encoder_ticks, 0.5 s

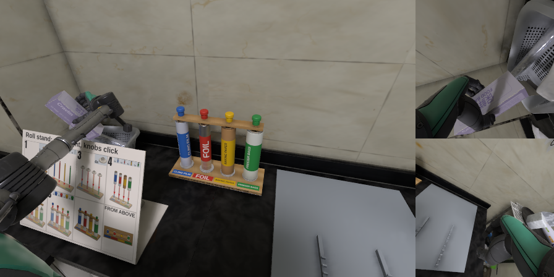R joints 49 88 -25 135 73 -82 53, 408 -300 1104, 0 0 -100, 99 -14 0, 14, tips 15 26 124, 15 67 125, 6 44 74, -10 40 66, -22 39 60. L joints 55 54 -34 52 -13 -67 11, 514 758 1025, -42 81 -41, -86 -50 -11, 47, tips 15 -15 124, 21 -77 125, 4 -77 125, -12 -77 122, -28 -76 109. Torso joints 287. Base. Head 25 30. Camera 118 39 1360, 74 37 -56, 43 -90 -3
2601,3055,1767,3580,2879,1114,2657,14,15,26,124,15,67,125,6,44,74,-10,40,66,-22,39,60,2669,2668,1661,2644,1901,1287,2173,47,15,-15,124,21,-77,125,4,-77,125,-12,-77,122,-28,-76,109,287,0,0,2048,2336,2389

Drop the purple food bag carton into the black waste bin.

2601,3056,1767,3581,2880,1114,2657,14,15,26,125,15,67,125,6,44,74,-10,41,66,-21,39,60,2638,2707,1683,2668,1939,1302,2166,33,14,-39,119,21,-64,123,4,-72,124,-12,-74,121,-29,-75,109,287,0,0,2048,2336,2389
